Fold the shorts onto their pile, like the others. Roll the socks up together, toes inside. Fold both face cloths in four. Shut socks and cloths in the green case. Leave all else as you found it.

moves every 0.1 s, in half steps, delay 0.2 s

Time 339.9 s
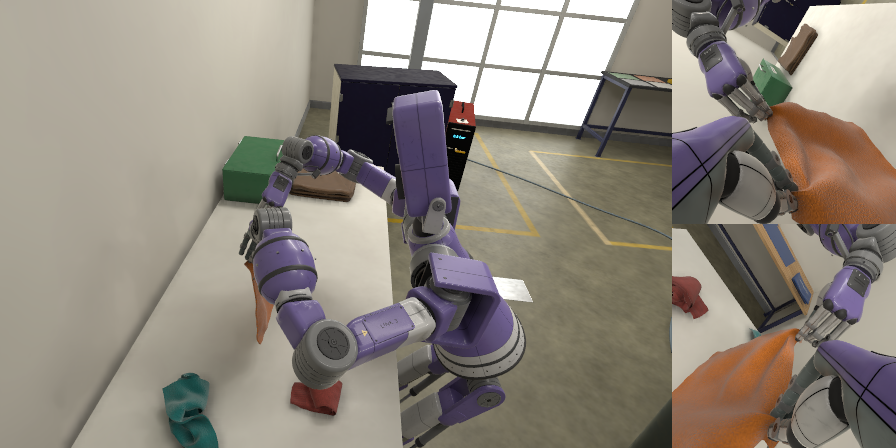C532 R465663508457590499493495400000t516537625i520552626m508551627r488547622e531650580 L463663465458591505497505400000t515459624i521446627m505458623r487453622e510642375

hold
hold
hold
hold
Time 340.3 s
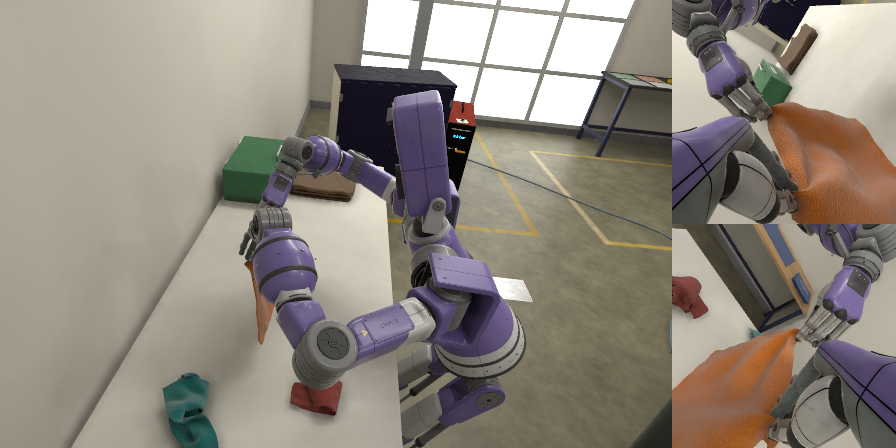C532 R465663508457590499493495400000t516537625i520552626m508551627r488547622e531650580 L463663465458591505497505400000t515459624i521446627m505458623r487453622e510642375

hold
hold
hold
hold
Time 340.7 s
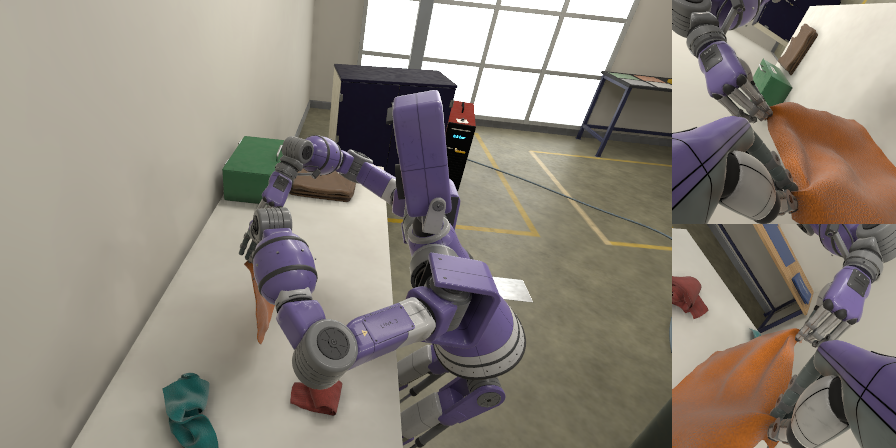C532 R465663508457590499493495400000t516537625i520552626m508551627r488547622e531650580 L463663465458591505497505400000t515459624i521446627m505458623r487453622e510642375

R498500500
R490502500 L492502502
R480504500 L480504502
R469508500 L467508501
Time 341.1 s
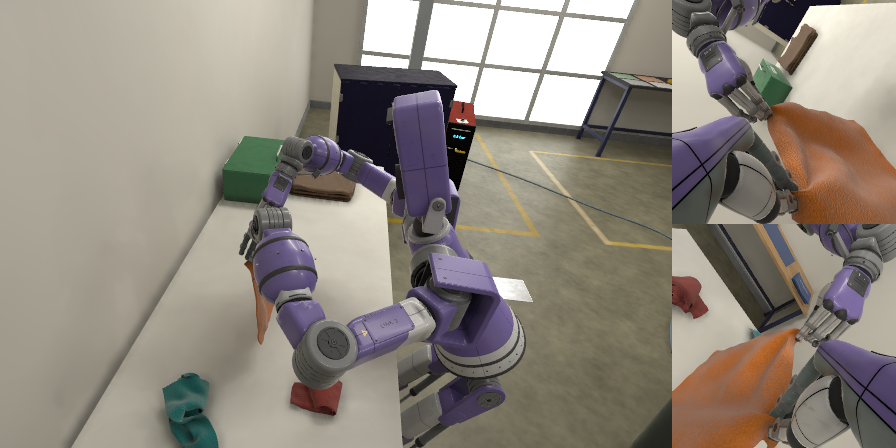C532 R465663508457590499493495400000t516537625i520552626m508551627r488547622e531650580 L463663465458591505497505400000t515459624i521446627m505458623r487453622e510642375

R462510502 L462510502
R458512503 L458512503500500502500
R458512503 L458512503e489502517
R458512503 L458514503
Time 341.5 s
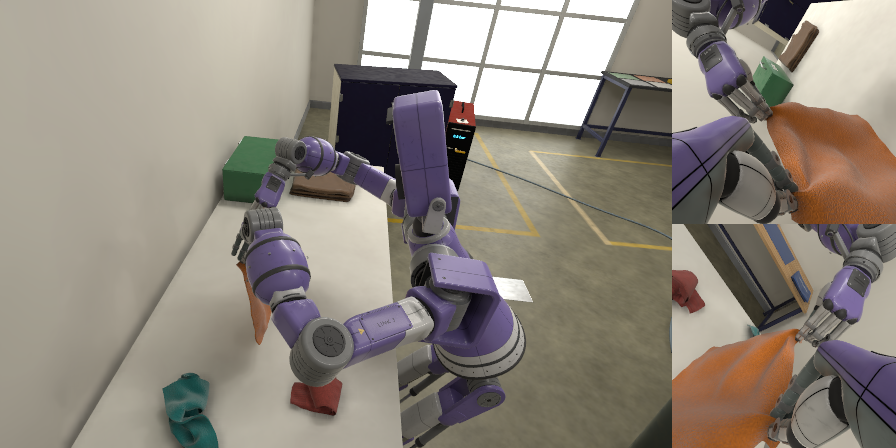C532 R460664508457591499493495400000t516537625i520552626m508551627r488547622e528650578 L457664465459591505497505400000t515459624i521446627m505458623r487453622e508643378

R460514504 L458514505
R460514504 L460516504
R460514504 L460514504
R458514505e482500481 L460514504
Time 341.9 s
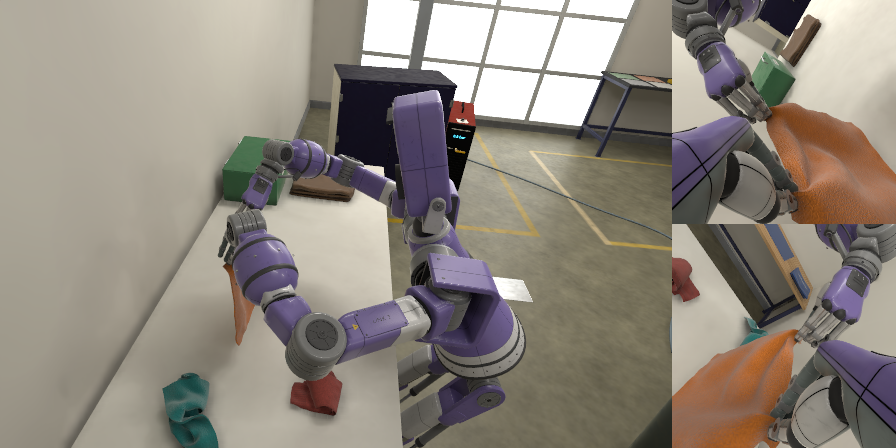C532 R451667508458591499493495400000t516537625i520552626m508551627r488547622e524652574 L449667466458591506497505400000t515459624i521446627m505458623r487453622e505645382

R459516507e482498481 L459516507
R461516508 L460518506
R464522506 L465522507
R478528505 L480528504
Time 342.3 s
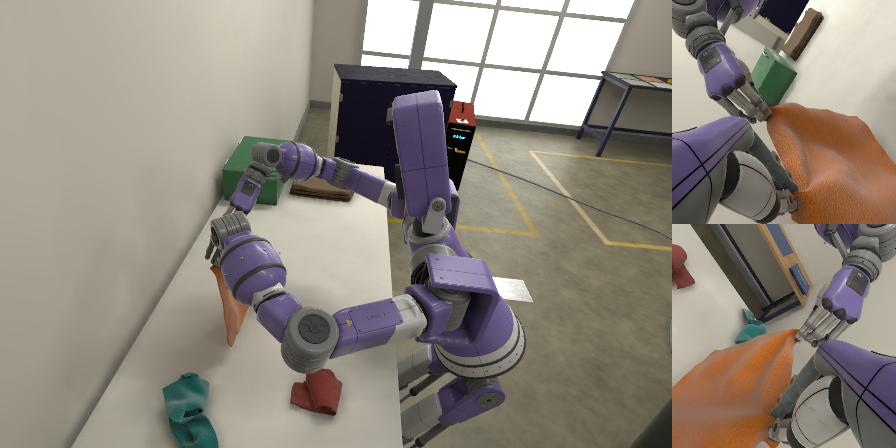C532 R442670510458591499493495400000t516537625i520552626m508551627r488547622e520652570 L440670467458591506497505400000t515459624i521446627m505458623r487453622e502646387

R494534501 L497534503
R513534501500500500500 L514534499
R526530499 L526528499500500500500
R536522498 L536522496500500498500e511502475
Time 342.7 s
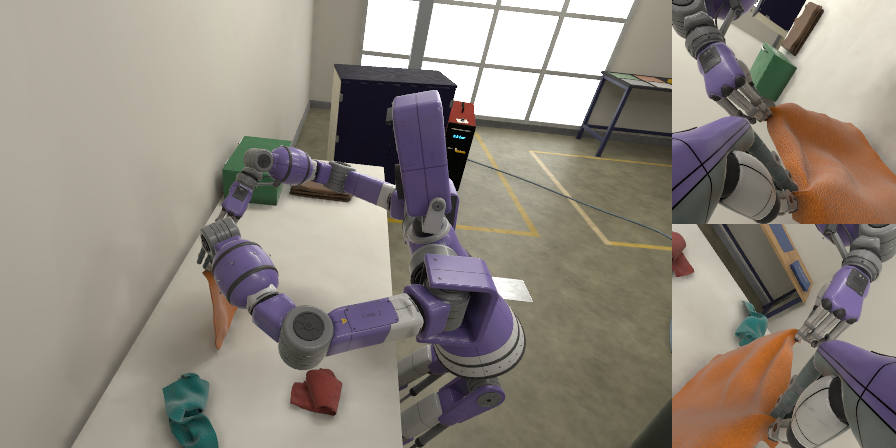C532 R437676510458591499493495400000t516537625i520552626m508551627r488547622e518655568 L435676468458591506497505400000t515459624i521446627m505458623r487453622e501649390

R540514498500500498500 L540514498
R540512498499500496500 L540512498500500498500
R540514498 L540514498499500496500
R540518498499500496500 L538518498501500496500
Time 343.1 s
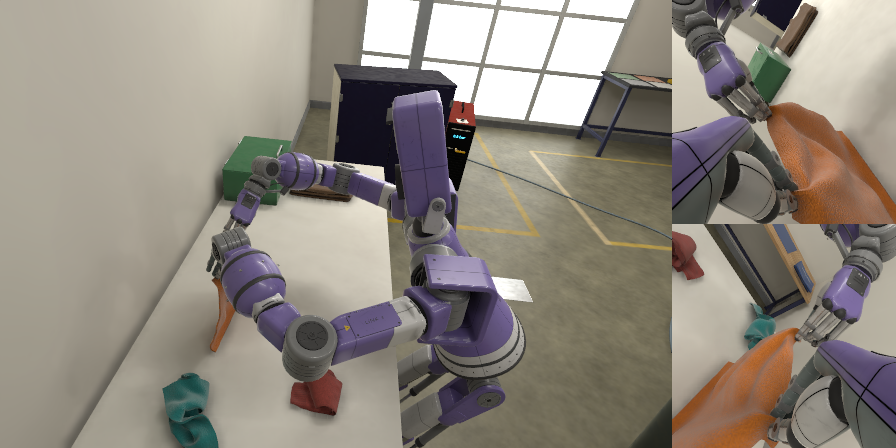C532 R444681510458591499493495400000t516537625i520552626m508551627r488547622e522657572 L442681468458591505497504400000t515459624i521446627m505458623r487453622e503651385

R538520498e523500520 L538520498501500496500
R536524498501500496500 L536524498
R533522499 L535524499499500496500
R520516500 L522516499
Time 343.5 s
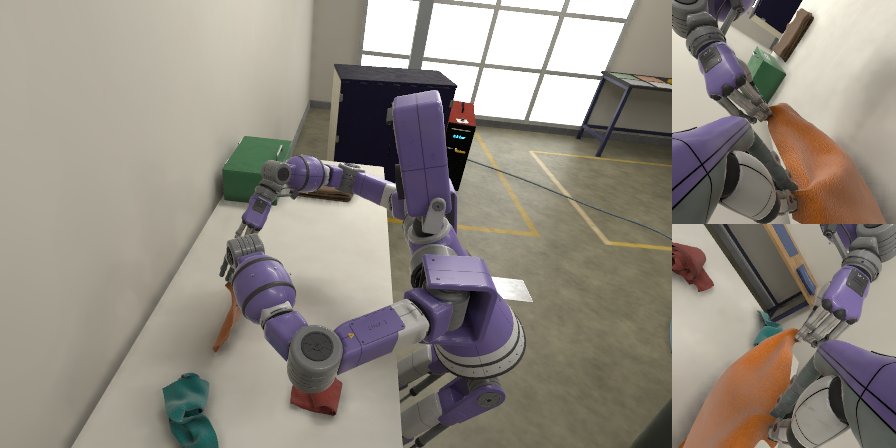C532 R453685510460592498493495400000t516537625i520552626m508551627r488547622e529659578 L451685468461592506497505400000t515459624i521446627m505458623r487453622e506653379

R506506501500498498500
hold
R500500498
hold
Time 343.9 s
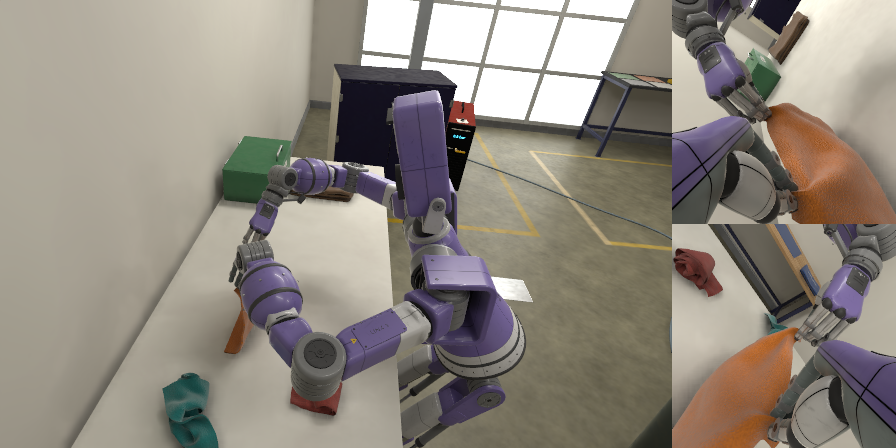C532 R457688510461592499493496400000t516537625i520552626m508551627r488547622e530659579 L455688467462592505497505400000t515459624i521446627m505458623r487453622e507654378

hold
hold
R515510501 L512510499500500498500
R529522500500500498500 L526522499
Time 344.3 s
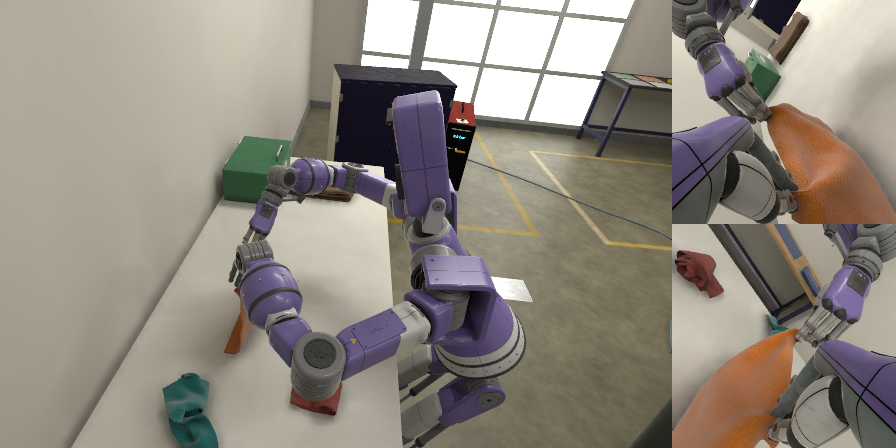C532 R457688509462592498494496400000t516537625i520552626m508551627r488547622e530659579 L455688467462592505497505400000t515459624i521446627m505458623r487453622e507654378

R535528499499500496500 L534528497499500496500
R534528497499500494500 L535528499501500496500
R533530499499500494500 L530530498501500494500e510506488
R531530500501500494500 L530532498499500494500
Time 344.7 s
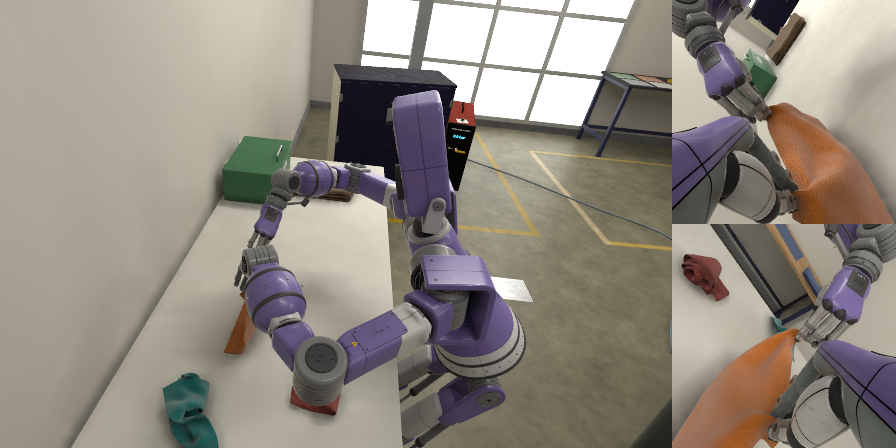C532 R461691509463593498494496400000t516537625i520552626m508551627r488547622e533661581 L460691467463593505497504400000t515459624i521446627m505458623r487453622e509656376

R531532500501500494500 L530530498499500494500
R530530498499500494500 L533530499501500494500
R532530497499500494500 L532530497501502494500
R533528499 L533528499
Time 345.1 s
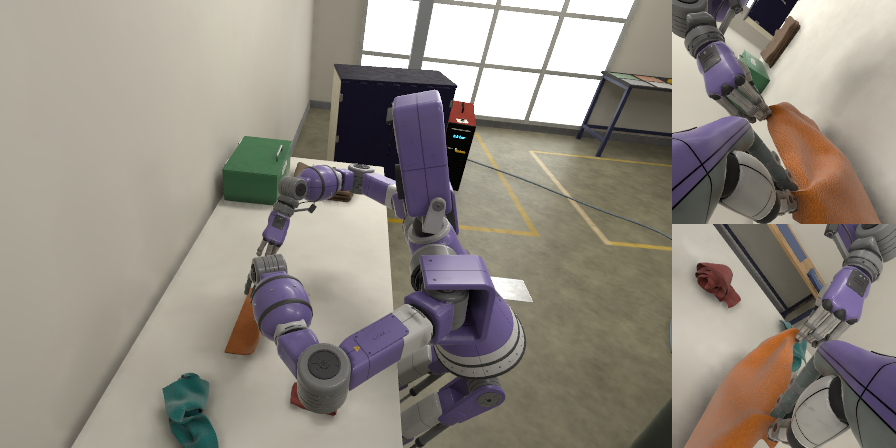C532 R468698509467594498493496400000t516537625i520552626m508551627r488547622e537662583 L466698467467594505498504400000t515459624i521446627m505458623r487453622e511657374

R535528499501500496500 L535526499499500496500
R535524499499500496500 L535524499499500496500
R536524498499500494500 L536524496499500496500
R534524497 L535524499501500494500
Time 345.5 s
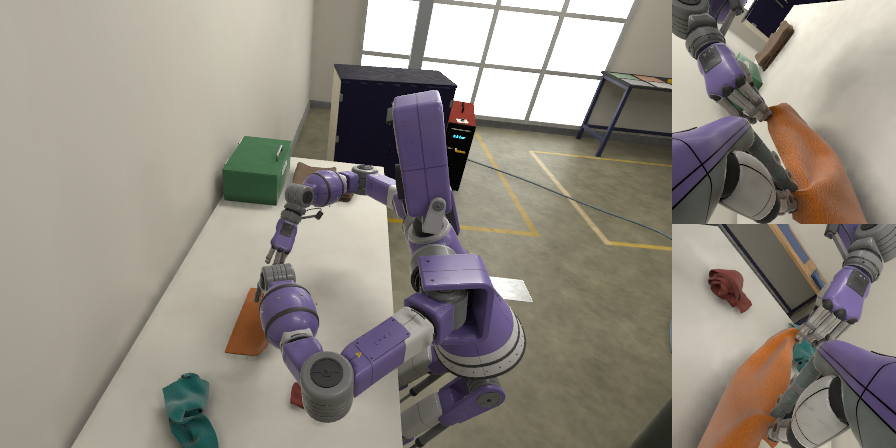C532 R475704509470595498493496400000t516537625i520552626m508551627r488547622e541664585 L473704467470595505497504400000t515459624i521446627m505458623r487453622e513660372

R528530498501500494500 L528530498501500494500
R518536498501500494500 L518536498499500494500
R504540499501500494500 L504540499499500494500
R494542501499500494500e491508494 L492542502501500494500e497512507
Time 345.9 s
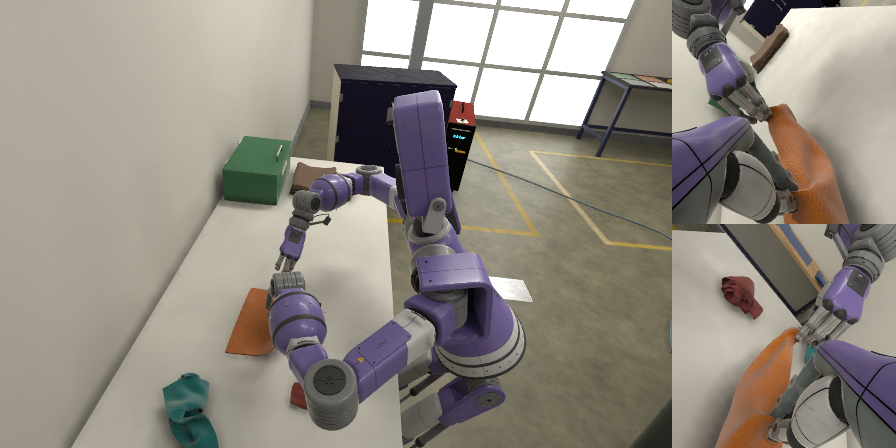C532 R482709508473596498493496400000t516537625i520552626m508551626r488547622e545665587 L480709466474596505498505400000t515459624i521446627m505458623r487453622e515663370

R484540501499500494500 L484542501501500494500
R480538500501500494500 L480538500499500494500
R476534501501500494500 L476534501499500494500
R470532502499500496500 L470532502
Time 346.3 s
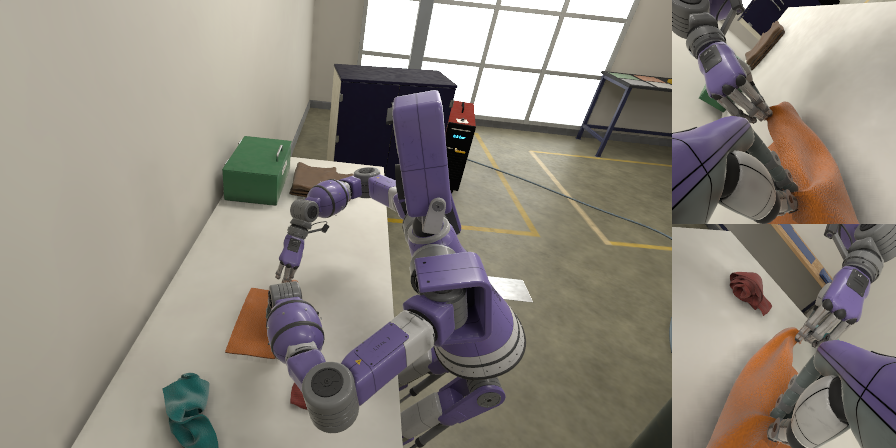C532 R482718508477597497493496400000t516537625i520552626m508551626r488547622e544667586 L480718466478597505498504400000t515459624i521446627m505458623r487453622e514666371

R468526503499500496500 L467526501499500496500
R472520502 L472518502
R478512501502500498500 L478512501502500498500
R484508501 L484508501
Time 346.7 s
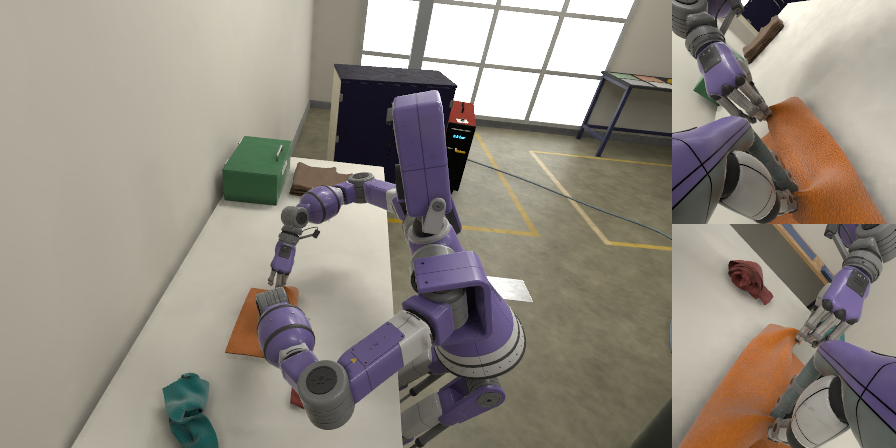C532 R476724509481598497493496400000t516537625i520552626m508551626r488547622e539671582 L474724466481598504498504400000t515459624i521446627m505458623r487453622e512669375

R490502500
hold
L500500500
hold
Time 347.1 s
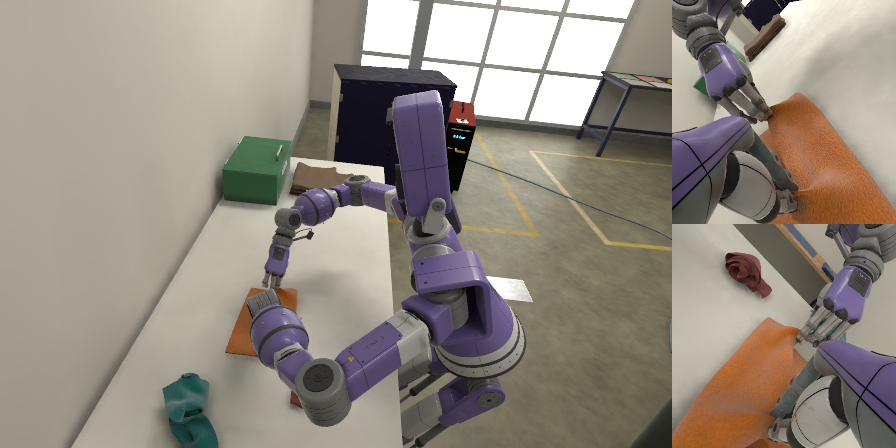C532 R472726509482598498493496400000t516537625i520552626m508551626r488547622e536672580 L470726467482598505498504400000t515459624i521446627m505458623r487453622e511670377

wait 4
R494502501500500498500 L492502500500500498500
R486504503 L484502501500502498500
R478504503500502498500 L474504503498504498500
R472506504500502498500 L470504504498506498500
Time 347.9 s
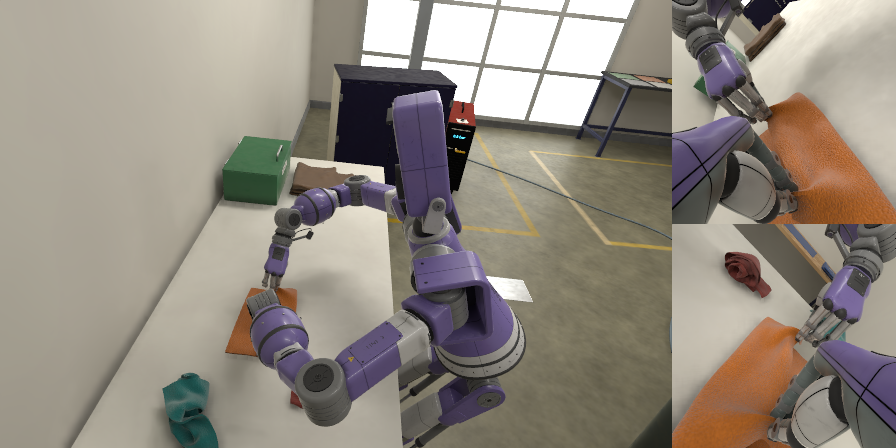C532 R472726509482598498493496400000t516537625i520551626m508551626r488547622e536672580 L470726467483598505498504400000t515459624i521446627m505458623r487453622e511670377

R470506504499502496500 L466504505500506498500
R470506504 L466506505500506498500
R470508504500502498500 L466508503500506498500
R470508504 L466508503498506498500
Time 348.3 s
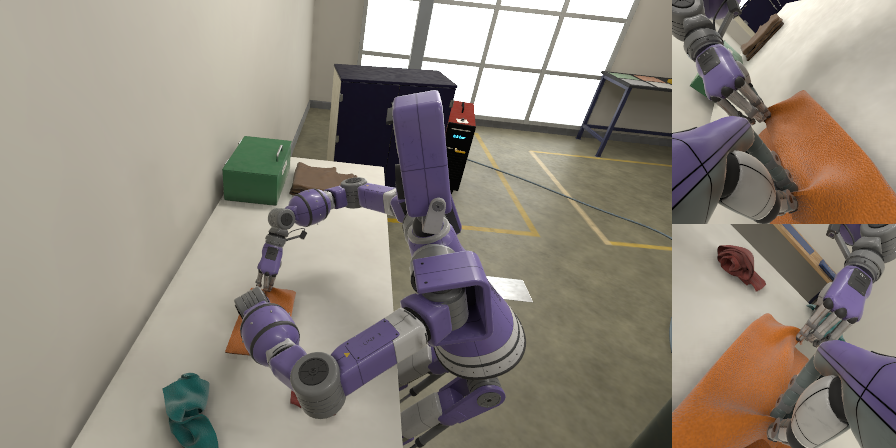C532 R467727510484599497491496400000t516537625i520551626m508551626r488547622e533673577 L464727467484599504494504400000t515459624i521446627m505458623r487453622e509671381

R470508504500500498500 L466508505498504498500
R470506504500500498500 L466506505500502498500e484498530
R470508504502500498500 L468506503500502498500
R470508502502500498500 L466506503500500498500
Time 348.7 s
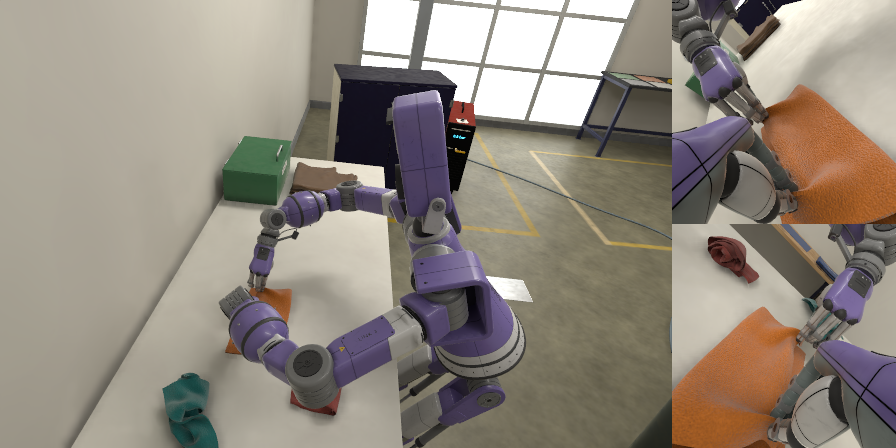C532 R460729511486599497491496401000t516537625i520551626m508551626r488547622e529675574 L457729468486599504490503401000t515458624i521446627m505458622r487453622e506672387

R470508502 L466510505500500498500
R474510503500502498500 L470512504499500496500
R484518503499502496500 L478518503499500496500
R492526502501500494500e486504484 L486526501499500496500
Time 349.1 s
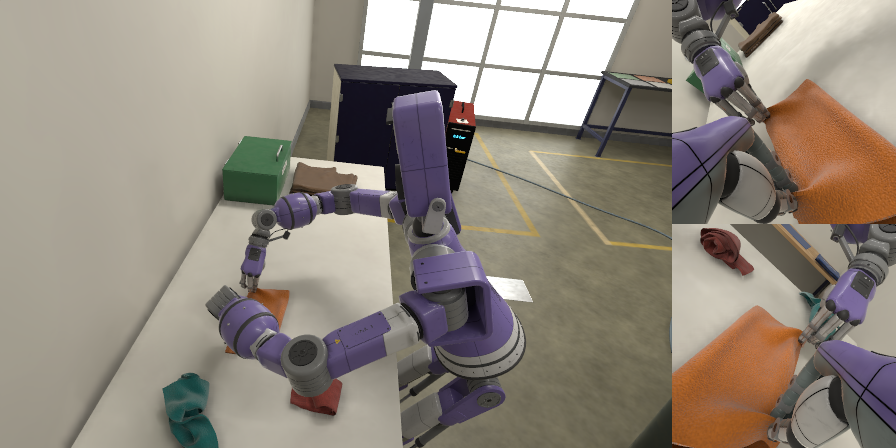C532 R454731511488599497491496401000t516537625i520551626m508551626r488547622e525676569 L450730469488599504490503401000t515458624i521446627m505458622r487453622e503673394

R498528500e489504486 L494528501499500496500
R498524500499500496500e494506489 L498526500499500496500
R500518500 L498518500
R500514500 L500516500500500498500
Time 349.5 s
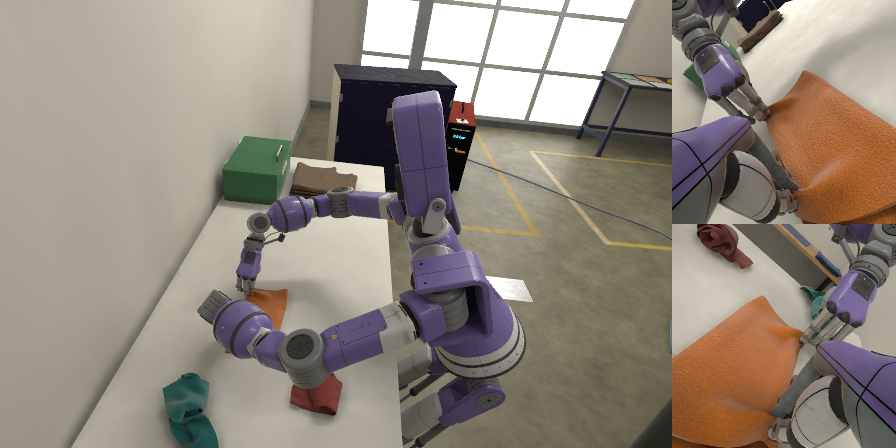C532 R452735512491600497490496401000t516537625i520551626m508551626r488547622e522677565 L447735469492600504490503401000t515458624i521446627m505458622r487453622e502675399

R500506500 L500506500
hold
hold
hold
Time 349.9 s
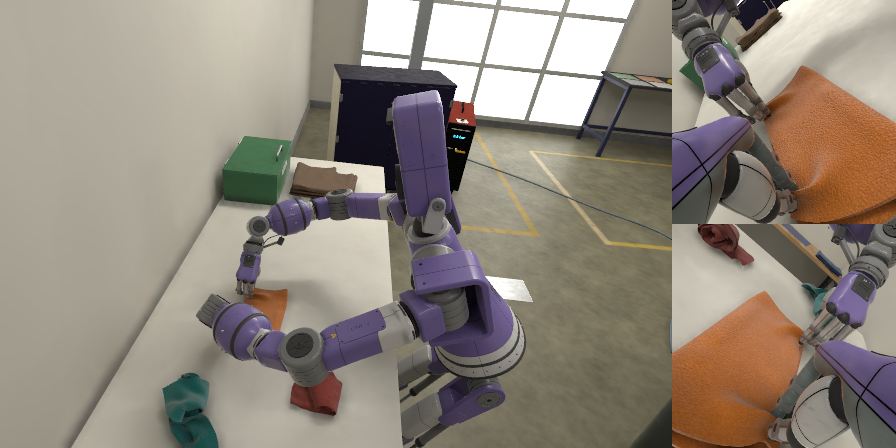C532 R452738512492600497490496401000t516537625i520551626m508551626r488547622e522678564 L447738470493600503490503401000t515458624i521446627m505458622r487453622e502676401

R500500502500500498500t503533484i499483492m497489494r499502500 L499500496t504469484i498522490m500503498r500498500
R501500506t501514494i500498498m496501498r500508500 L499500494t501489494i499506497m499490502r500492500
R499500506t499491499i500514500m497516499r499523500 L498500492t499513500i500488500m500474504r500477501
R500500508t499482500i500521500m498518500r500526501 L500500492t499521500i500486498m499473503r499474501
R500500508t499479500i500522499m498515499r501516500 L500500492t499526501i500481498m498474502r501484499
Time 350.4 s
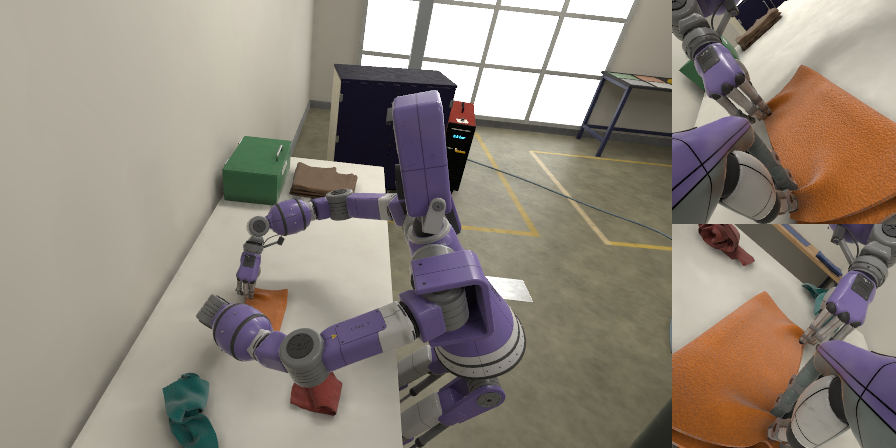C532 R452738512493600496490496401000t516537625i521553626m507552626r487550622e522678564 L447738469493600503490503401000t516458624i521445627m506457622r487450622e502676401

R500500508t499488500i500511499m499511499r501507499 L500500492t500514500i500488499m498488499r501493499
R500500508t500497500i500503500m499506500 L498498492t500504500m499495500
R502500508 L498498492
R502500508 L499500494i500501500
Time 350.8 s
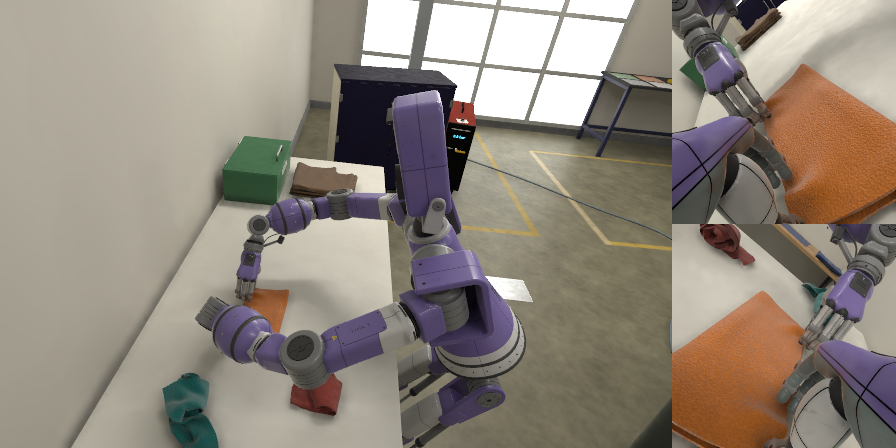C532 R452738514493600496490496401040t515519624i521575625m504572625r488573622e522678565 L447738467493600503490503401041t515482624i521426625m504426625r488427622e502677400

R500500508i500499500 L501500494
R500500508 L500500492
R501500506 L498500492
R501500504
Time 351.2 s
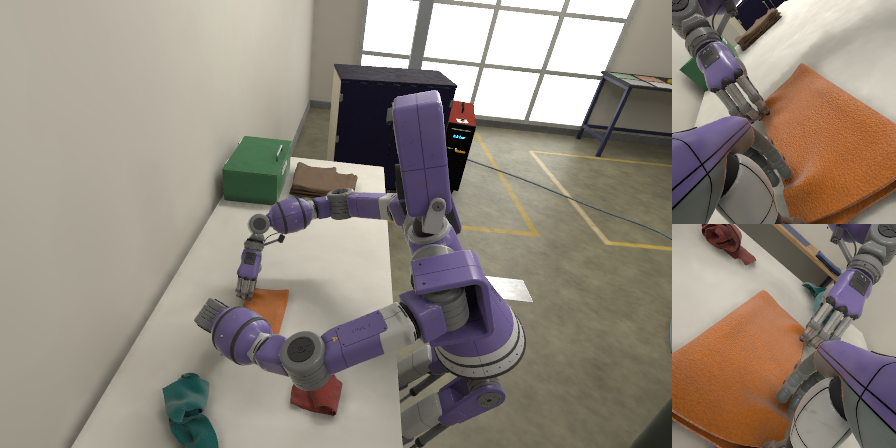C532 R452738515493600496490496401041t515519624i521575626m504575626r488575622e522678565 L447738466493600503490503401041t515481624i521426625m504425625r488426622e502677399

L500500498
hold
hold
R502502500510500500500 L502502500492498500500
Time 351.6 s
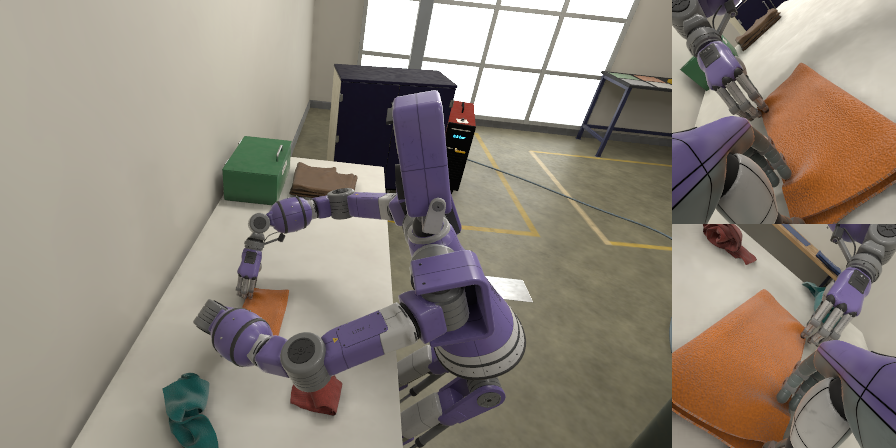C532 R452738516493600496490496401041t515519624i521574625m504575626r488575622e523678566 L446738465493600503490503401041t515481624i521426625m504425625r488426622e503677398

R502504502520502498500 L504504499482498502500
R502502510518502498500 L502502491482500502500
R502502518512500499500 L500502482488500501500
R502502528 L499502474e501488485
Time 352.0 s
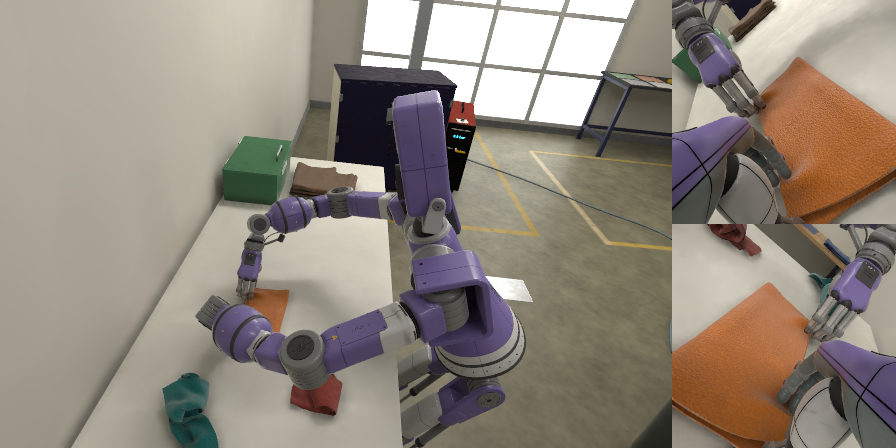C532 R453739517494600505489504401041t515519624i521574625m504575626r488575622e522677566 L447739464492600496490495401041t515481624i521426625m504425625r488425622e502675399

R501502533 L499502467
R501502535m501499500 L499502465498500500500
R501500535502500500500 L499502465
R503498532 L497498468i499503500
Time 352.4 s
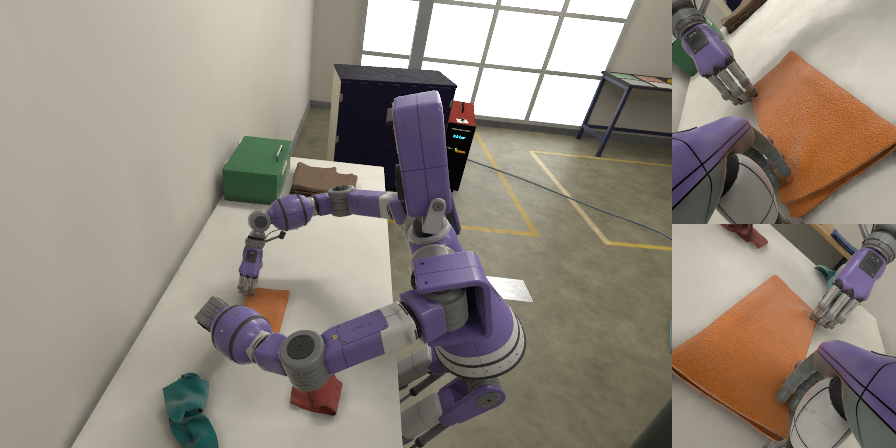C532 R453739523493599508490508401041t515519624i521576626m504575626r488575622e523676567 L447739458492599492490492401042t515481624i521423625m504425625r488425622e502673396

R502492530500500500500i500497499 L498492470i499504500
R505476523496500499500 L503476475504500499500
R508460517492500500500i500498500e512480520 L506460482508500498500i500501500
R510446510490500502500i500501501 L510446488512500499500i501499500
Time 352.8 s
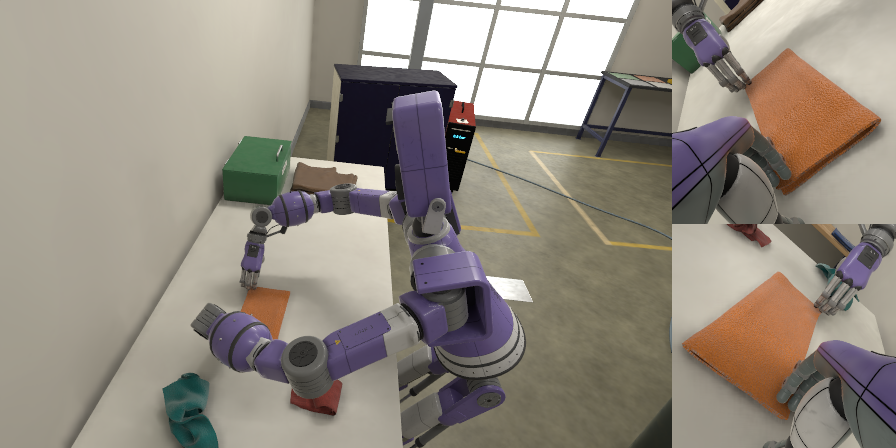C532 R453738529494599509490508401040t515519624i521574625m505574626r488575622e524675569 L447738452492599492490491401040t515481624i520427625m504425625r488425622e503673392

R511444504488500502500 L511444496514502499500
R510450500488498501500i500501500 L508450500512502498500i500499500
R505462497490498500500 L505462503510500498500
R502480498494500499500 L502478502506500499500
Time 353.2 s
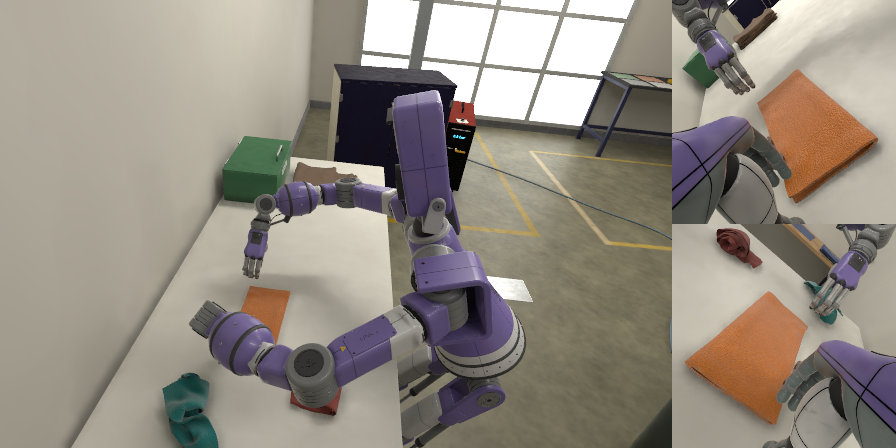C532 R456727531492600501490500401040t515519624i521574626m505574626r488575622e528671574 L449727450493600500490500401040t515481624i521426625m504425625r488425622e506670385

hold
R500500500
hold
R500500498t500497500i500503500m499503500r500503500
R503500485t500493500i500507500m499508500r500508500
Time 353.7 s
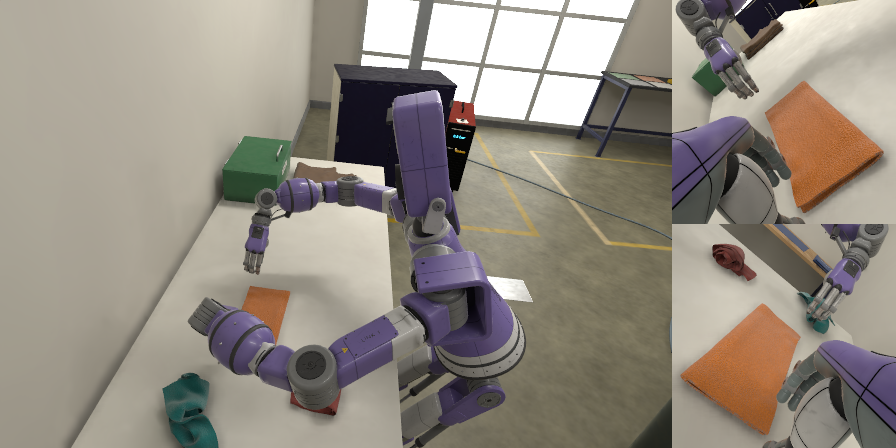C532 R456723530493600497490496401040t515519624i521574625m505574626r488575622e529670575 L449723450493600504490503401041t515481624i521426625m504425625r488425622e506669384

R506500470t500493500
R509502455501500496500i500504500
R509504445
R510504441501498496500
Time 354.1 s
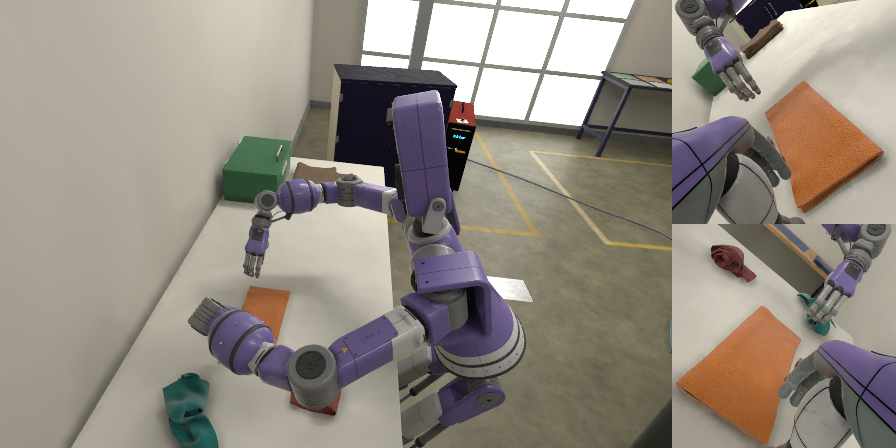C532 R457723526493600497490497401053t515513624i521581625m504582626r488582622e529671575 L449723450493600504490503401041t515481624i521426625m504425625r488425622e506669384

R511506438501498496500e485500485
R511508438501500496500e482498483
R512508440501500496500
R512510440501500496500
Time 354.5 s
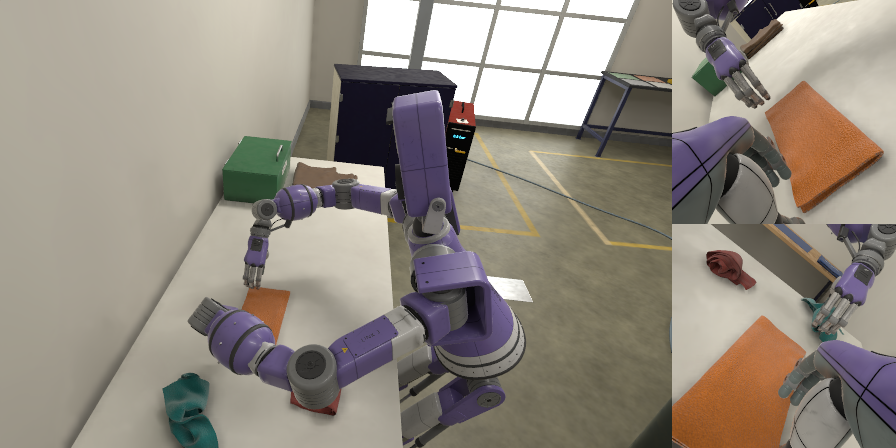C532 R459724514497600498491498400055t515512624i521581625m504582626r488582622e526671572 L449723450493600504490503401041t515481624i521426625m504425625r488425622e506669384

R511512438501500496500
R512518442
R513520444
R513526446500498500500
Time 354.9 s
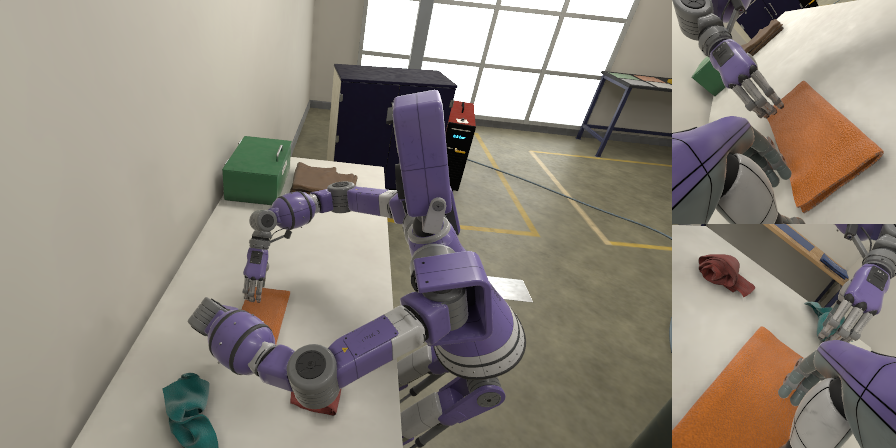C532 R462727501500600500491500400055t515512624i521581625m504582626r488583622e522673567 L449723450493600504490503401041t515481624i521426625m504425625r488425622e506669384

R512532450
R507540468502500500500
R503544487e498514488
R502536498e499510494
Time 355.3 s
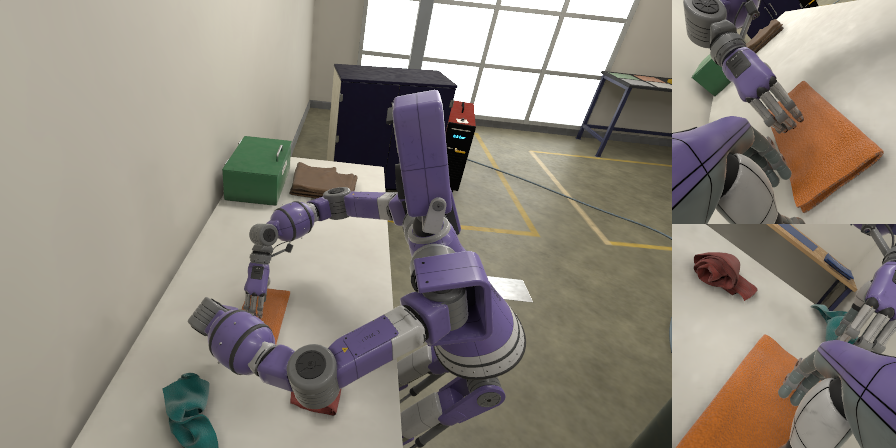C532 R464733491500600500491500400055t515512624i521581625m504582626r488583622e519676563 L449723450493600504490503401041t515481624i521426625m504425625r488425622e506669384

R500526500
R500514500
R500504500 L500500500
hold
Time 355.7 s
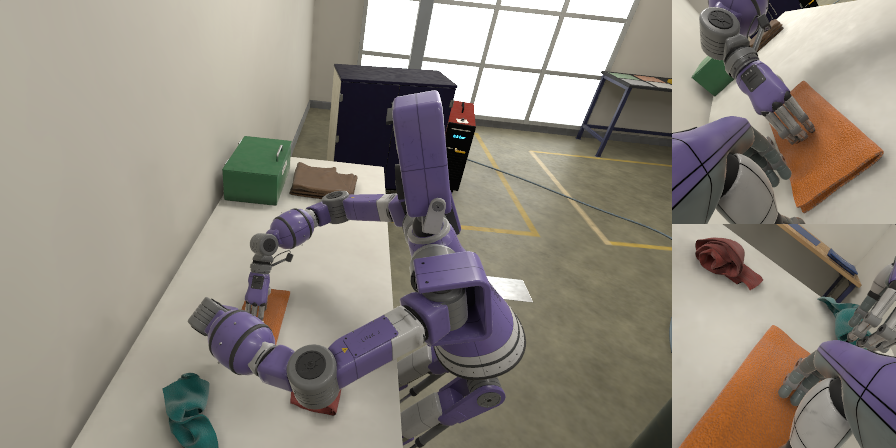C532 R465739490500600501491501400055t515512624i521581625m504582626r488583622e519679561 L449723451493600504490503401041t515481624i521426625m504425625r488425622e506669384

Rm501500500
hold
R500504500i500501500
R500506500
R500506500
R500506500
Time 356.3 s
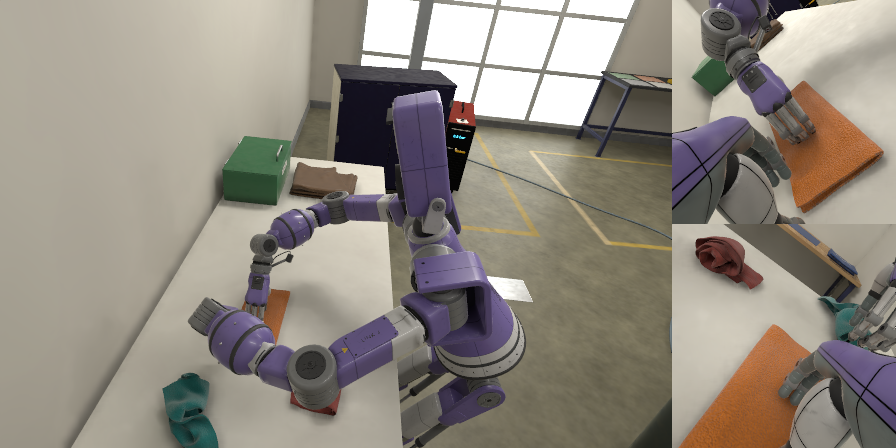C532 R465740490500600500491500400055t515512624i521581625m504582625r488583622e519679561 L449723451493600504490503401041t515481624i521426625m504425625r488425622e506669384

Rm500500499
R500506500
R500508500t499500500
hold
Ri499501500m499500501
Rt499501500
Ri499502500
Rm500500501
Rt500503500i500498500m500497500r500497500
R500506500500500500500t500505500i501495500m500495500r500495500
